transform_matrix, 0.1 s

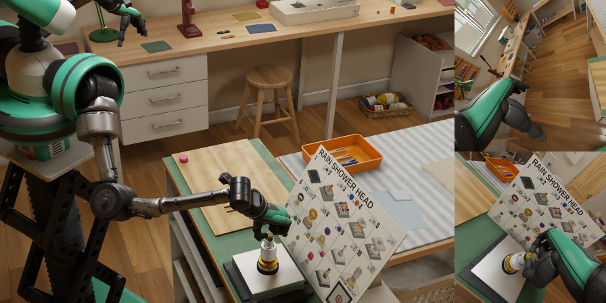R 125 -713 163, -1 0 -100, 93 -37 -1, 6, tips 18 32 106, 18 60 108, 7 45 65, -10 42 59, -22 40 53. L 453 88 404, 0 0 -100, -100 0 0, 96, tips 15 12 123, 21 -106 124, 4 -106 125, -13 -107 122, -28 -104 102. Base. Camera -844 -1313 1189, 66 50 -56, 61 -80 0
right matrix: 0.374 0.927 -0.010 0.125 0.927 -0.374 0.000 -0.713 -0.004 -0.009 -1.000 0.163; gripper: 0.006; thumb: 0.018 0.032 0.106; index: 0.018 0.060 0.108; middle: 0.007 0.045 0.065; ring: -0.010 0.042 0.059; little: -0.022 0.040 0.053
left matrix: 0.000 -1.000 -0.002 0.453 -1.000 0.000 0.002 0.088 -0.002 0.002 -1.000 0.404; gripper: 0.096; thumb: 0.015 0.012 0.123; index: 0.021 -0.106 0.124; middle: 0.004 -0.106 0.125; ring: -0.013 -0.107 0.122; little: -0.028 -0.104 0.102
base: 0.000 0.000 0.000

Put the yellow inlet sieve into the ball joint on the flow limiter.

right matrix: 0.374 0.927 -0.013 0.124 0.927 -0.374 -0.012 -0.713 -0.016 -0.007 -1.000 0.157; gripper: 0.002; thumb: 0.017 0.033 0.105; index: 0.019 0.056 0.106; middle: 0.007 0.044 0.066; little: -0.021 0.041 0.053
left matrix: -0.001 -1.000 -0.002 0.453 -1.000 0.001 0.002 0.088 -0.002 0.002 -1.000 0.404
